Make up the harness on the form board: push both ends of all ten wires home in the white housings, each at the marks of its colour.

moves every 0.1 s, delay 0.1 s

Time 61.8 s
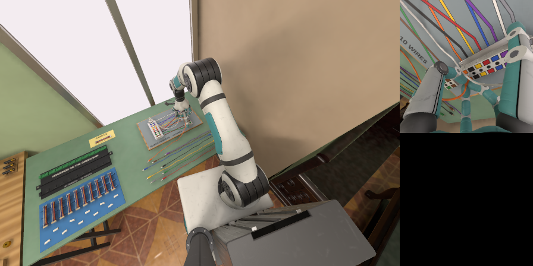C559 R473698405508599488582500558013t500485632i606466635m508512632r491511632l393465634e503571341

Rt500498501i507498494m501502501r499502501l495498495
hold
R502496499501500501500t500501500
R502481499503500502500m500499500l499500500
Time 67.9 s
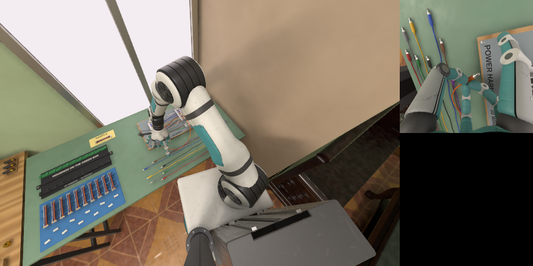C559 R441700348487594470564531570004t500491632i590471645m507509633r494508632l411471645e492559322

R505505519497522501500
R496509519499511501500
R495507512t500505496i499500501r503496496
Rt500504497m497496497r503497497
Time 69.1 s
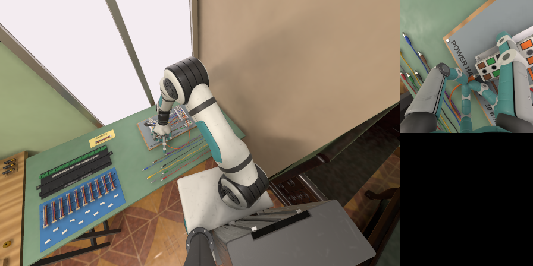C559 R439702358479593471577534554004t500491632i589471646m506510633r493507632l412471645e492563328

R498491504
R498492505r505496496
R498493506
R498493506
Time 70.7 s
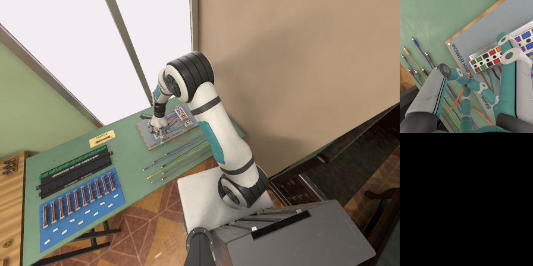C559 R438685362484596477579526556002t500492633i589471645m506506631r493508634l411471645e496555321

R489465509509500491500t500505496m497497498
R476477523510500490500t500506495m496497497r505494494
R465491531510501490500m496496497r506494494
R463503530508501491500
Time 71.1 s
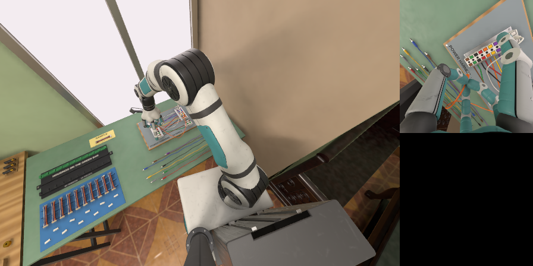C559 R429675371498600491582507558002t500492633i589471645m506506631r493508634l410471645e491556318

R475521520502500492500
R490535510497500494500
R503536506496500497500
R510527505497500499500
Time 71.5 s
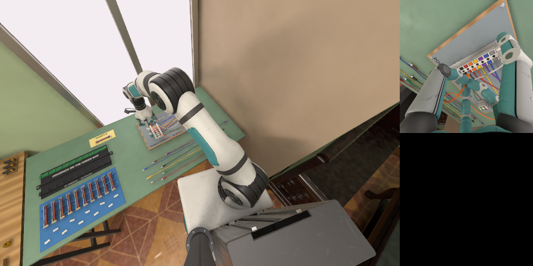C559 R423688377508599490582499557002t500492633i589471645m506506632r493508634l411471645e482571325

R509513503
R504503501500500500500
hold
R501499499
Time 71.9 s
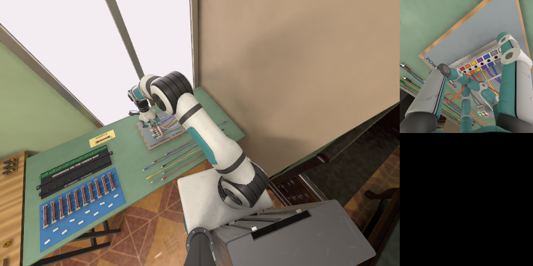C559 R424691378508599489582500557002t500492633i589471645m506506632r493508634l411471645e482573327

hold
R501500500
R500503501
R500505501
R501506500
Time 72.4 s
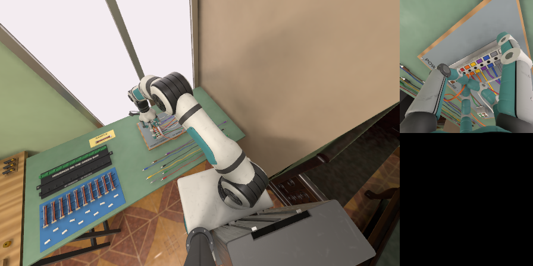C559 R424693379508599489582500557002t500492633i589471645m506506632r493508634l411471645e481575327

R501505500
R502504502
R503503502
hold
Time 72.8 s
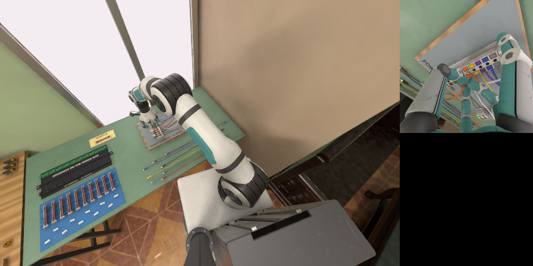C559 R424694380508599489582500557002t500492632i589471645m506506632r493508634l411471645e481576328

hold
hold
R501504499
R501506499t500511491i503499499m493492493r509490490l497499499
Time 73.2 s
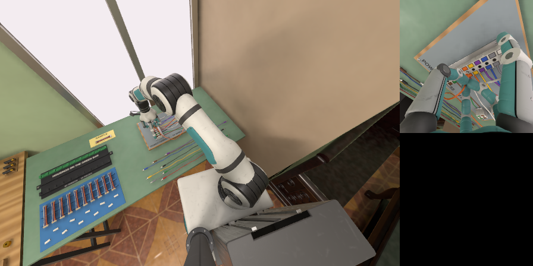C559 R424694380508599489582500557002t500492632i589471645m506507632r493508634l411471645e481576328

R502508498t500517484i504499499m490488487r512485484
R502510498t500519482i502500500m489486485r513483482l499499500
R502511498i499501501l502500501
R502510498
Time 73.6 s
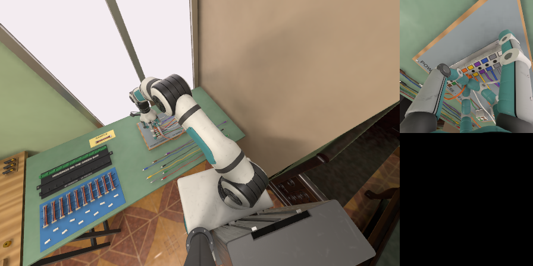C559 R424696380508599489582500557002t500493632i592470644m506507631r493508634l409470644e480577329

R503512497r513483481
R503514497
hold
hold
hold
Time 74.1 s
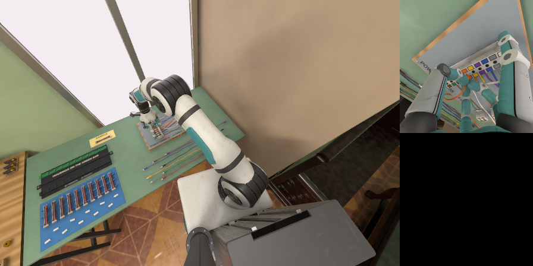C559 R423696380508599489582500557002t500493631i591471645m506507631r493509634l410471645e480577329

R504512497t500516485i501499499m490487487r512484483l499500499
R504510497t500507492i510497494m495494494r507492490l490497494
R504508498t500496499i517494489m501503500r500501497l481494488
R503505498t500492502i516495489m503506502r498504499
Rt500491504i512496490m504507504r498505501l488496491
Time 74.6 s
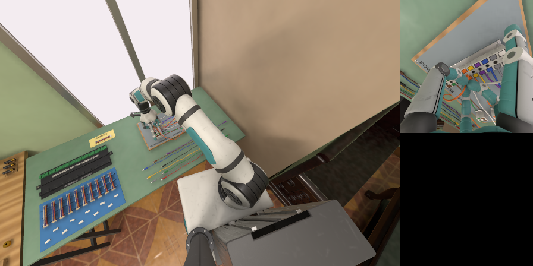C559 R424697379509599488582500557007t500489630i605466636m507509630r492509631l394465635e480577328

Rt500494503i507498493l493498494
Rm501502501l496499496
Rt500501500
R501496499t500501500i500500501
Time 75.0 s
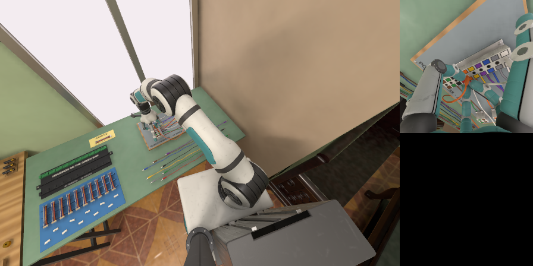C559 R424697379508599489582500557016t500483633i612464629m509513633r491513633l388464630e480577328

R502482499503500502500
R502466498505499504500i500499500
R504454494507496505500i500500499
R508454489507491505500
